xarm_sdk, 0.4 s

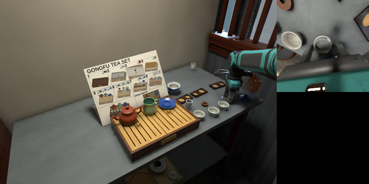R 578 -361 828, 0 0 -100, 80 -60 0, 70. Camera 76 397 1425, 76 -32 -57, -42 -90 -6
arm.set_servo_cartesian([578.1, -360.6, 828.0, -179.9, -0.2, 53.5])
arm.set_gripper_position(543)

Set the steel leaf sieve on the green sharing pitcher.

arm.set_servo_cartesian([578.1, -361.0, 826.6, -179.9, -0.2, 53.5])
arm.set_gripper_position(365)
